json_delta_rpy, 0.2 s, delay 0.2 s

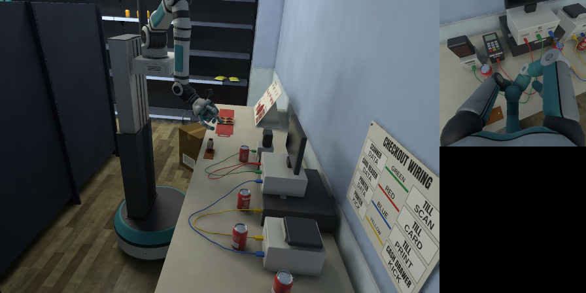R 451 -308 257, 78 -29 -55, -62 -39 -68, 40, tips 0 14 122, 19 -10 106, 29 39 147, 13 -18 89, -47 -15 147. Base. Camera 533 -1520 760, -5 88 -46, 100 8 5

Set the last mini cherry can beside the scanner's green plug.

{"done": true}
